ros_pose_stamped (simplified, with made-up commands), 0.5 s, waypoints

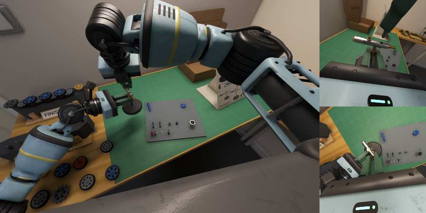R 536 33 1051, 29 -1 -96, -4 -100 0, 10. L 549 38 971, 38 -90 -22, -92 -39 -1, 13. Base. Head -11 50. Camera 173 -15 1343, 62 -13 -77, -20 -98 0
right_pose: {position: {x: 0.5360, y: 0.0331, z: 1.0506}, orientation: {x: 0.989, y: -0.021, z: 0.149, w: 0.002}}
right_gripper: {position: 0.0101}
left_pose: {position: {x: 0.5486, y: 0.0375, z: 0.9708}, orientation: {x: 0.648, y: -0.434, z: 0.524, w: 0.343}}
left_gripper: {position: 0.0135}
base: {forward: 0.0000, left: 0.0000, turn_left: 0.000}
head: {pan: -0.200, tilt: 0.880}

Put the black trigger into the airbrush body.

right_pose: {position: {x: 0.5348, y: 0.0328, z: 1.0425}, orientation: {x: 0.989, y: -0.023, z: 0.149, w: 0.006}}
right_gripper: {position: 0.0083}
left_pose: {position: {x: 0.5482, y: 0.0377, z: 0.9728}, orientation: {x: 0.645, y: -0.435, z: 0.527, w: 0.342}}
left_gripper: {position: 0.0004}
base: {forward: 0.0002, left: -0.0002, turn_left: 0.001}
head: {pan: -0.199, tilt: 0.879}
